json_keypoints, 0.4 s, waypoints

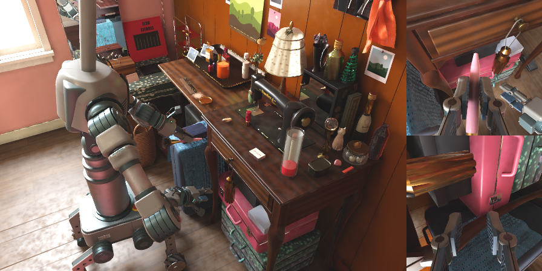R 405 -203 511, 79 30 -54, -54 -7 -84, 31. L 379 -82 753, 74 -24 -63, -32 -95 -1, 12. Base. Camera 72 -1133 1619, 26 74 -62, 93 -35 -3
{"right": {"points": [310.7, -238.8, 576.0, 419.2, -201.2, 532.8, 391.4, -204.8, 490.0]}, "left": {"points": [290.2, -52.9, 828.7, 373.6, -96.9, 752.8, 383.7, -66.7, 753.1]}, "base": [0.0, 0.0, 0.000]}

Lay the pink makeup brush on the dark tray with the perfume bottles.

{"right": {"points": [308.8, -238.3, 612.7, 417.3, -200.6, 569.4, 389.4, -204.3, 526.6]}, "left": {"points": [290.3, -52.7, 865.3, 375.4, -91.1, 789.3, 381.7, -72.1, 789.5]}, "base": [0.0, 0.1, 0.000]}
